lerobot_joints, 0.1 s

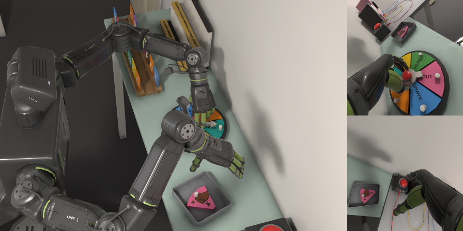R joints 114 38 -67 80 -103 103 -141, 533 -216 323, 0 0 -100, 100 0 0, 96, tips 15 -12 123, 21 106 124, 4 106 125, -13 107 122, -28 104 102. L joints 93 44 -88 78 119 -71 -50, 536 179 54, -2 1 -100, -17 99 1, 37, tips 15 -21 124, 24 -73 125, 6 -73 125, -10 -40 66, -22 -39 59. Torso joints 256. Camera 340 -1017 1478, 6 65 -76, 100 -7 2
{"right_j1.pos": 114.2, "right_j2.pos": 37.5, "right_j3.pos": -66.9, "right_j4.pos": 80.3, "right_j5.pos": -102.9, "right_j6.pos": 103.0, "right_j7.pos": -140.8, "right_grip.pos": 100, "right_thumb_x.pos": 15.0, "right_thumb_y.pos": -12.0, "right_thumb_z.pos": 123.1, "right_index_x.pos": 21.1, "right_index_y.pos": 105.6, "right_index_z.pos": 124.2, "right_middle_x.pos": 3.9, "right_middle_y.pos": 106.2, "right_middle_z.pos": 125.3, "right_ring_x.pos": -12.6, "right_ring_y.pos": 106.7, "right_ring_z.pos": 121.6, "right_little_x.pos": -28.2, "right_little_y.pos": 104.3, "right_little_z.pos": 102.2, "left_j1.pos": 93.0, "left_j2.pos": 44.4, "left_j3.pos": -87.7, "left_j4.pos": 78.0, "left_j5.pos": 118.8, "left_j6.pos": -70.7, "left_j7.pos": -50.2, "left_grip.pos": 39, "left_thumb_x.pos": 14.9, "left_thumb_y.pos": -20.8, "left_thumb_z.pos": 124.1, "left_index_x.pos": 23.8, "left_index_y.pos": -72.8, "left_index_z.pos": 125.4, "left_middle_x.pos": 6.1, "left_middle_y.pos": -72.9, "left_middle_z.pos": 125.0, "left_ring_x.pos": -10.2, "left_ring_y.pos": -40.2, "left_ring_z.pos": 66.0, "left_little_x.pos": -21.6, "left_little_y.pos": -38.6, "left_little_z.pos": 59.4, "t1.pos": 255.8}

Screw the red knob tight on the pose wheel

{"right_j1.pos": 114.3, "right_j2.pos": 37.4, "right_j3.pos": -67.0, "right_j4.pos": 79.8, "right_j5.pos": -102.9, "right_j6.pos": 103.0, "right_j7.pos": -141.1, "right_grip.pos": 100, "right_thumb_x.pos": 14.9, "right_thumb_y.pos": -11.9, "right_thumb_z.pos": 123.1, "right_index_x.pos": 21.1, "right_index_y.pos": 105.6, "right_index_z.pos": 124.3, "right_middle_x.pos": 3.9, "right_middle_y.pos": 106.2, "right_middle_z.pos": 125.3, "right_ring_x.pos": -12.6, "right_ring_y.pos": 106.7, "right_ring_z.pos": 121.6, "right_little_x.pos": -28.2, "right_little_y.pos": 104.3, "right_little_z.pos": 102.2, "left_j1.pos": 99.1, "left_j2.pos": 50.0, "left_j3.pos": -96.2, "left_j4.pos": 91.1, "left_j5.pos": 108.0, "left_j6.pos": -55.5, "left_j7.pos": -19.8, "left_grip.pos": 40, "left_thumb_x.pos": 15.0, "left_thumb_y.pos": -20.2, "left_thumb_z.pos": 124.0, "left_index_x.pos": 23.8, "left_index_y.pos": -73.4, "left_index_z.pos": 125.3, "left_middle_x.pos": 6.1, "left_middle_y.pos": -73.5, "left_middle_z.pos": 124.9, "left_ring_x.pos": -10.3, "left_ring_y.pos": -40.2, "left_ring_z.pos": 65.8, "left_little_x.pos": -21.4, "left_little_y.pos": -38.7, "left_little_z.pos": 59.4, "t1.pos": 254.2}
